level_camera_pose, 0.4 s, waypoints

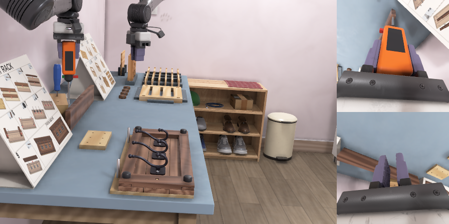R -109 233 1722, 0 100 0, 64 0 -77, 15. L -316 195 1416, 1 100 0, -96 1 -28, 42. Base. Camera 462, 2 25 97, 100 -6 0
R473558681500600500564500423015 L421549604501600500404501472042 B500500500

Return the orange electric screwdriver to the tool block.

L404549638500600500404500472032
